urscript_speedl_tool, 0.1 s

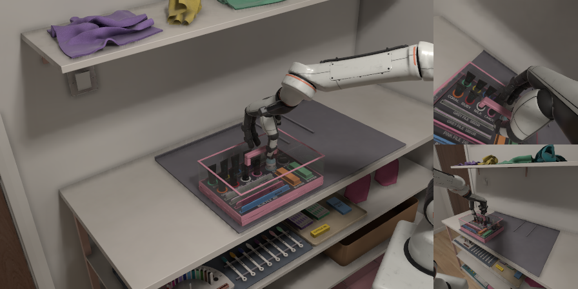R 97 768 1228, -1 100 3, -55 -3 84, 47, tips 21 33 176, 34 100 178, 9 101 178, -14 57 91, -31 56 82. Base. Camera 931, -2 52 85, 100 5 0

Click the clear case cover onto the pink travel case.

speedl(in_tool([0.001, 0.003, -0.043, 0.00, 0.00, 0.00]), a=5)
rq_move(170)
set_thumb([-0.002, 0.010, 0.001])
set_index([0.000, 0.000, 0.000])
set_middle([0.000, 0.000, 0.000])
set_ring([0.000, 0.000, 0.000])
set_little([0.000, 0.000, 0.000])
set_base([0.000, 0.000, 0.00])
